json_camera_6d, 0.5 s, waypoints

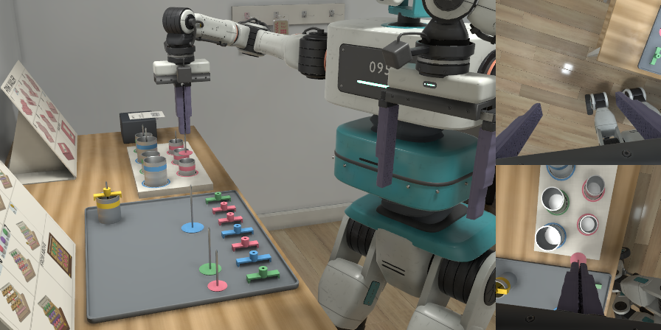R -157 -91 1349, 1 94 34, 96 -10 26, 2. L 244 37 742, 0 94 35, -65 -26 71, 128. Base. Camera 1351, -1 -94 -35
{"right": {"position": [-0.157, -0.091, 1.349], "rotation": [-0.281, -0.329, 0.902, 0.960, -0.104, 0.261], "gripper": 0.002}, "left": {"position": [0.244, 0.037, 0.742], "rotation": [-0.759, 0.231, -0.609, -0.651, -0.262, 0.712], "gripper": 0.128}, "base": [0.000, 0.000, 0.000]}

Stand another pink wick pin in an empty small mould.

{"right": {"position": [-0.191, -0.118, 1.515], "rotation": [-0.281, -0.336, 0.899, 0.960, -0.102, 0.262], "gripper": 0.000}, "left": {"position": [0.244, 0.037, 0.742], "rotation": [-0.759, 0.231, -0.609, -0.651, -0.261, 0.712], "gripper": 0.128}, "base": [0.000, 0.000, 0.000]}
